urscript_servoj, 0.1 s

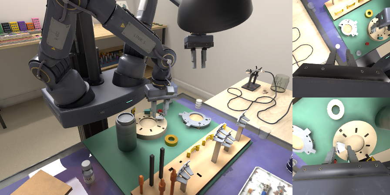R joints -29 49 15 101 -35 52 90, 372 65 66, -1 -2 -100, -38 -93 2, 35. L joints -45 -16 -55 122 -20 47 -39, 360 301 197, 35 -24 -91, -56 -83 0, 28. Torso joints 444. Base. Camera 795 -361 488, -66 56 -51, 65 76 0
servoj([-0.5144, 0.8609, 0.2673, 1.7549, -0.6089, 0.9066, 1.5729]) # right
rq_move(174) # right
servoj([-0.7840, -0.2869, -0.9651, 2.1351, -0.3417, 0.8231, -0.6794]) # left
rq_move(190) # left
set_torso([0.444])
set_base([0.000, 0.000, 0.0000])

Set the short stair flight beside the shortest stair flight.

servoj([-0.4755, 0.7263, 0.3248, 1.7901, -0.5947, 0.9866, 1.4947]) # right
servoj([-0.7557, -0.1728, -0.8989, 2.1191, -0.3334, 0.7720, -0.4779]) # left
rq_move(162) # left
set_base([0.000, 0.000, -0.0001])
